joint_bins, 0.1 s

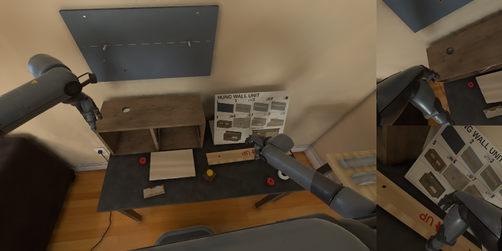R joints -4 52 -27 90 31 -33 29, 488 -418 68, -6 0 -100, 100 -1 -6, 86, tips 17 -4 123, 28 98 124, 6 98 125, -17 98 121. L joints 46 71 -46 108 73 -87 62, 551 280 356, -45 -13 -88, -84 -27 47, 96, tips 17 13 122, 29 -106 123, 6 -107 125, -18 -107 121. Torso joints 702. Base. Head -9 52. Camera 125 -11 810, 61 -9 -78, -15 -99 0

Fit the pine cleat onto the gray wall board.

129 121 128 121 121 132 129 227 128 128 128 128 128 128 128 128 128 128 128 128 128 128 128 128 128 128 128 255 128 128 128 128 128 128 128 128 128 128 128 128 128 128 128 128 128 128
